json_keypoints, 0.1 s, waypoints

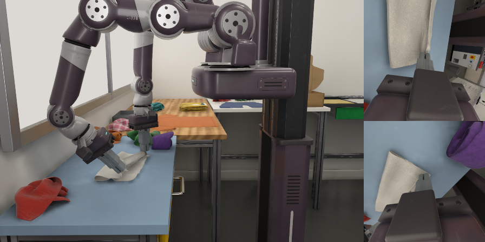R 324 -69 833, -1 -1 -100, -80 -60 1, 2. L 370 150 838, -57 -33 -76, -82 13 56, 2. Base. Camera 183 993 1136, 0 -98 -19, -100 0 -1
{"right": {"points": [324.7, -68.4, 952.9, 332.6, -62.6, 832.9, 315.3, -75.6, 833.0]}, "left": {"points": [438.1, 189.3, 929.3, 360.9, 151.7, 844.7, 379.2, 148.8, 832.2]}, "base": [0.0, 0.0, 0.000]}

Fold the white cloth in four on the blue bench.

{"right": {"points": [323.6, -67.8, 947.7, 331.2, -61.7, 827.5, 313.0, -75.3, 827.8]}, "left": {"points": [416.7, 181.0, 935.2, 355.0, 150.3, 836.3, 375.3, 148.0, 826.9]}, "base": [0.1, -0.4, -0.001]}
